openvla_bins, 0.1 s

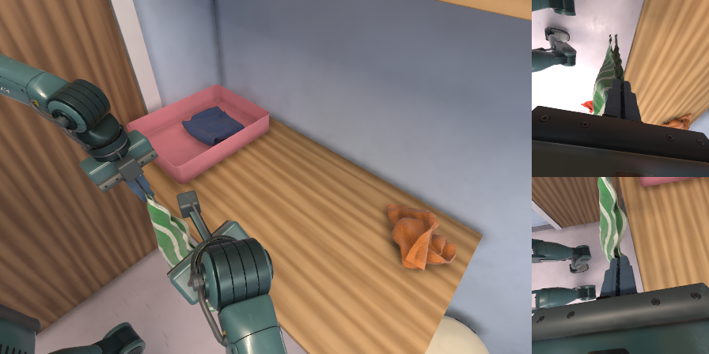R -112 127 478, -39 14 91, 69 -60 39, 2. L -244 33 573, 15 66 73, 69 -60 40, 3. Base. Camera 1475, 2 -69 -72

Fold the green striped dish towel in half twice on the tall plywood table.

128 134 134 128 128 128 4 128 135 135 128 128 128 0 128 128 128
